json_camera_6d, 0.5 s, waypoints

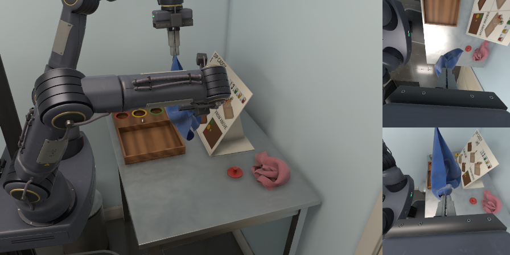R 2 -60 1012, -21 15 97, 96 -13 23, 2. L -50 -231 1103, 4 92 39, 95 -16 27, 2. Base. Camera 900, 2 -83 -56
{"right": {"position": [0.002, -0.060, 1.012], "rotation": [-0.160, -0.980, 0.121, 0.965, -0.129, 0.230], "gripper": 0.002}, "left": {"position": [-0.050, -0.231, 1.103], "rotation": [-0.306, -0.363, 0.880, 0.951, -0.158, 0.265], "gripper": 0.002}, "base": [0.000, 0.000, 0.000]}

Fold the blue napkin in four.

{"right": {"position": [0.001, -0.061, 1.013], "rotation": [-0.160, -0.980, 0.122, 0.964, -0.129, 0.231], "gripper": 0.000}, "left": {"position": [-0.050, -0.230, 1.103], "rotation": [-0.306, -0.362, 0.881, 0.951, -0.159, 0.265], "gripper": 0.000}, "base": [0.000, 0.000, 0.000]}
